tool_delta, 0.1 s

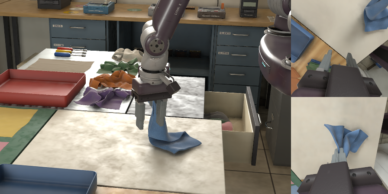R 35 517 1373, 2 100 0, 99 -2 -11, 4. L 20 485 1129, -3 100 7, 91 0 41, 48. Base. Camera 1456, 1 34 94, 100 -2 0

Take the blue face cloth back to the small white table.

R500480523501500500502 L505499507500498497500
